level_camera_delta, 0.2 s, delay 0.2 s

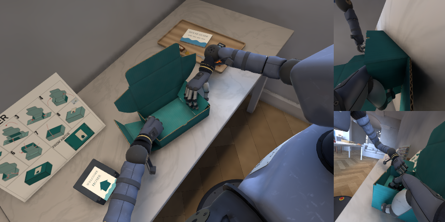R 42 761 501, 1 81 -58, -77 -37 -53, 38, tips 15 18 125, 21 70 126, 4 73 126, -12 75 122, -28 72 109. L -178 772 430, -45 56 69, -84 0 -54, 0, tips 19 -35 108, 20 -49 107, 6 -46 61, -10 -43 56, -22 -42 51. Base. Camera 811, -11 84 53, 99 13 0

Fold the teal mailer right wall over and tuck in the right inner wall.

R507504504498500500462t504542484i499477492m501486495r500494499l501495500 L499508499502500501500t502477483i504516486m500500501r500500500l501500500 B500500500
